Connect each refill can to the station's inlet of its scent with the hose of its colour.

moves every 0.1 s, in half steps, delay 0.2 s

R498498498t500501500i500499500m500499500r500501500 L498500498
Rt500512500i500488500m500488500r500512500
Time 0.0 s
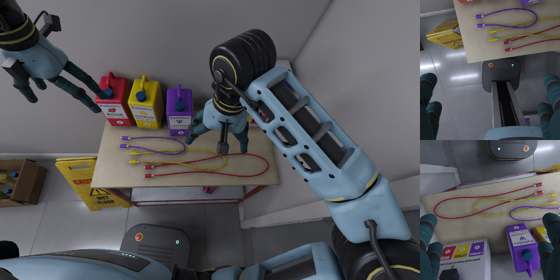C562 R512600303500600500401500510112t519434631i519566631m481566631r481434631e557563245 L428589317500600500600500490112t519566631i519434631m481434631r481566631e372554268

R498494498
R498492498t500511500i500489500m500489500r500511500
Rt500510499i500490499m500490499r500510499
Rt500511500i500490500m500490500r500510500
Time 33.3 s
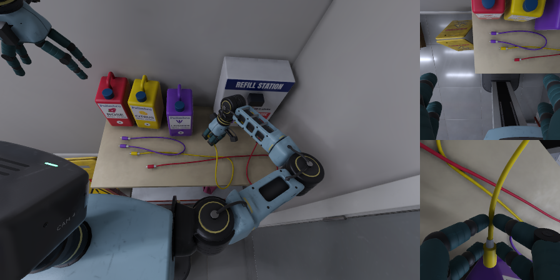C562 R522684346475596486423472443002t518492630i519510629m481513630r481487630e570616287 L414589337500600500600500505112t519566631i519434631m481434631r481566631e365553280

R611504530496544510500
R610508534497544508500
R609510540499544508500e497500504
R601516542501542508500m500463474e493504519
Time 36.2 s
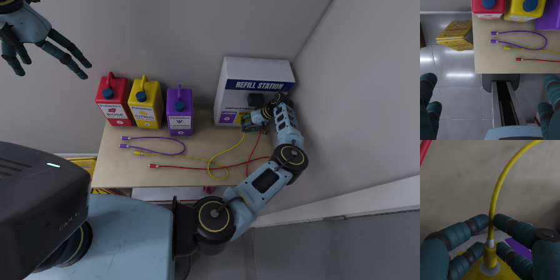C562 R559692370459591501409460492002t518492630i519511630m481513630r481487630e562621297 L414589337500600500600500505112t519566631i519434631m481434631r481566631e365554280

R497498522
R495498521
Rt500524485
hold
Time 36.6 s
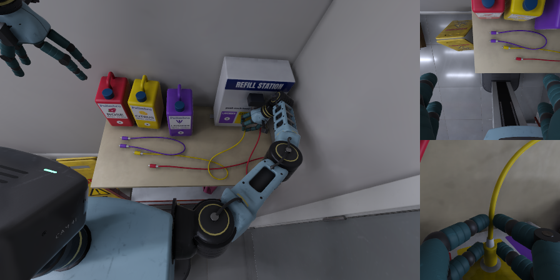C562 R559692372459591501409460492002t518492630i519511630m481513630r481487630e559622301 L414589336500600500600500505112t519566631i519434631m481434631r481566631e366554281

hold
hold
R499498506r500538473
R498498500
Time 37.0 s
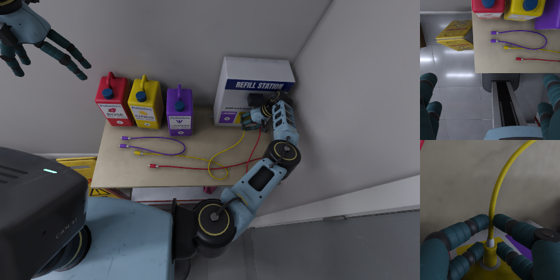C562 R559692372460591501409460492002t518492630i519511630m481513630r481487630e559622301 L414589336500600500600500505112t519566631i519434631m481434631r481566631e365554281

R499498496
R499496494
hold
hold
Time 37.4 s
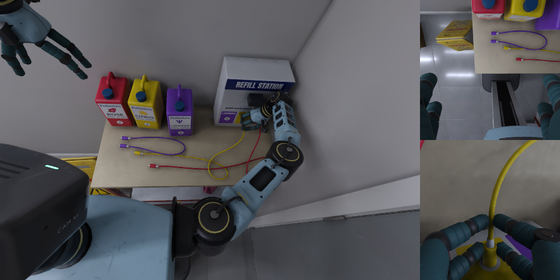C562 R559692371460591501409460492002t518492630i519511630m481513630r481487630e561622299 L414590337500600500600500505112t519566631i519434631m481434631r481566631e365554281

hold
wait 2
Rt500521487i500468478m500466478r500535477
Rt500509494i500482490m500480490r500521489
R499498496t500493500i500502500m500500499r500500499
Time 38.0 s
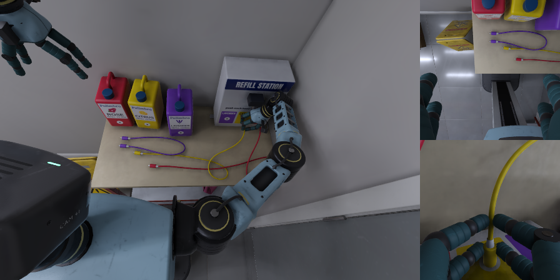C562 R559692371459591502409460492002t518492630i519511630m481513630r481487630e562621298 L414589337500600500600500505112t519566631i519434631m481434631r481566631e365554280

Rt500488502i500510502m500507501r500493501
Rt500487502i500512502m500508501r500492501
Rt500491502i500512502m500508501r500493501
Rt500497501i500505501m500504501r500497501
Ri500501500m500501500
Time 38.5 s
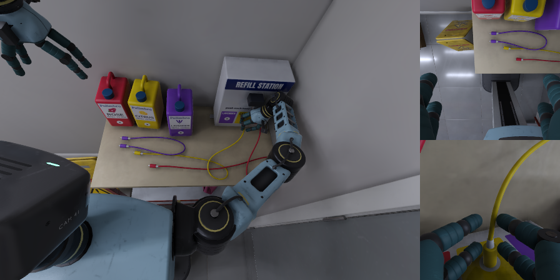C562 R559692371459591502409460492022t518480631i519519631m481519631r481481631e562621298 L414589337500600500600500505112t519566631i519434631m481434631r481566631e365554280

R501484492t500503499i500495499m500496499r500505499
R511462480500498500500t500502500i500498500m500498500r500502500
R505448456500490498500
R479450426501478494500r500499500
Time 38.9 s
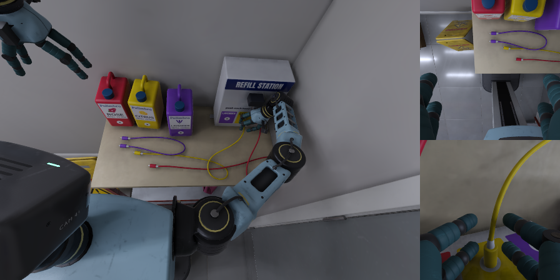C562 R559691371460591502409460492024t518480631i519520631m481520631r481480631e563620297 L414589337500600500600500505112t519566631i519434631m481434631r481566631e365554280

R446466406501468492500
R416480402502464490500
R396492415500460490500
R379498430500458490500
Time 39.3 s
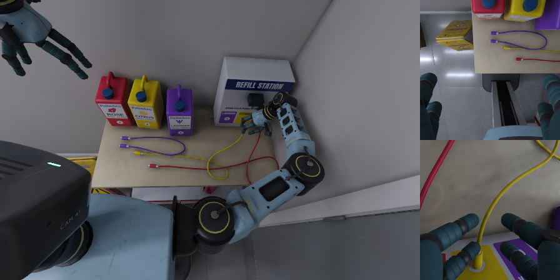C562 R555683358463593498409464479023t518480632i519520631m481520631r481480631e572615283 L414589337500600500600500505112t519566631i519434631m481434631r481566631e365554280

R371498447501458492500
R364498462501458492500
R363496472503458492500e478504547
R362496478503458492500e468506564
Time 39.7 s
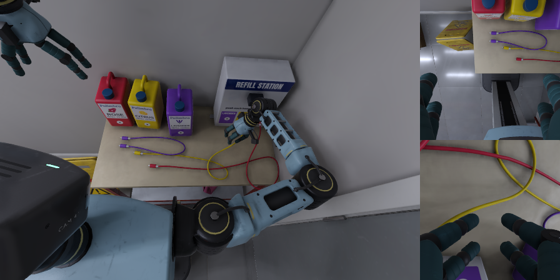C562 R534683347471595490415470457023t518481632i519520631m481520631r481480631e573615281 L414589337500600500600500505112t519566631i519434631m481434631r481566631e365554281

R362498478505458493500e463504567
R362498476505460493500e454512572
R363500472507460491500e448512573
R365500472507460493500
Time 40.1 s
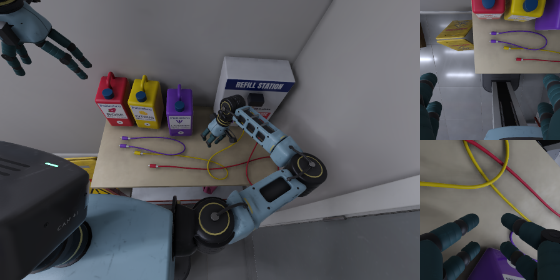C562 R510683343480597486427476436023t518481632i519520631m481520631r481480631e567616293 L414589337500600500600500505112t519566631i519434631m481434631r481566631e365554280

R364500474509458493500
R364498478509458493500
R363498484509458493500
R364498491509460495500
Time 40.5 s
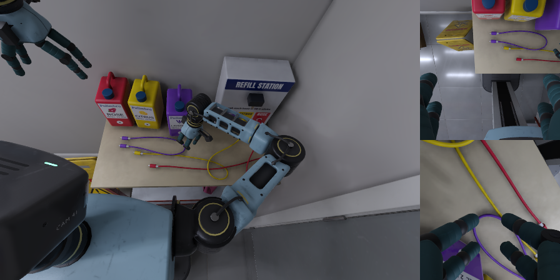C562 R487683339488598487445483419023t518481632i519520631m481520631r481480631e554618307 L414589337500600500600500505112t519566631i519434631m481434631r481566631e365553280

R363500496509460497500
R364502501511458498500
R364506505511458498500e369498544
R365508509512458498500
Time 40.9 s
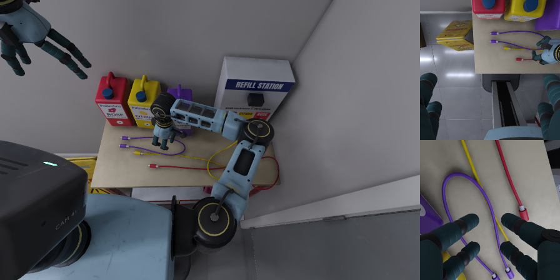C562 R462683338495599490466489406023t518481632i519520631m481520631r481480631e534620319 L413589337500600500600500505112t519566631i519434631m481434631r481566631e365553280

R369512512512460498500
R374518512512462500500
R391526511510468500500
R416530509510474502500
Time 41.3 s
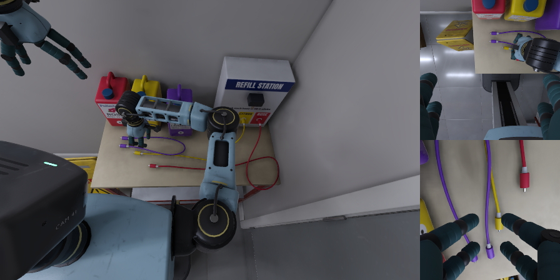C562 R438685340500600495491495400023t518481632i519520631m481520631r481480631e509620323 L413589337500600500600500505112t519566631i519434631m481434631r481566631e365554280

R446526506508482501500
R477516502
R496506501502498502500
hold
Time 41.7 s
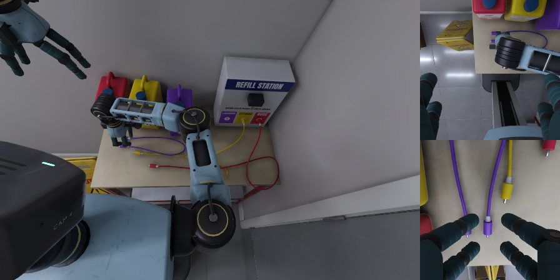C562 R424690342501600500507500400023t518481632i519520631m481520631r481480631e496622322 L413589337500600500600500505112t519566631i519434631m481434631r481566631e365554280

hold
hold
hold
hold
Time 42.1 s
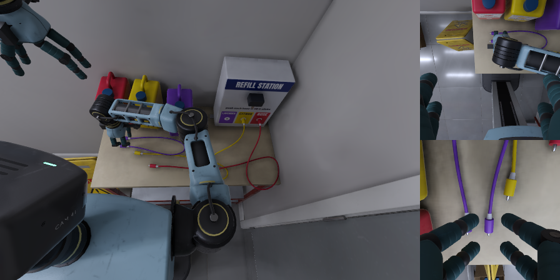C562 R424690342500600500507500400023t518481632i519520631m481520631r481480631e497622322 L413589337500600500600500505112t519566631i519434631m481434631r481566631e365554280

R504500499
R506500499
hold
hold
hold
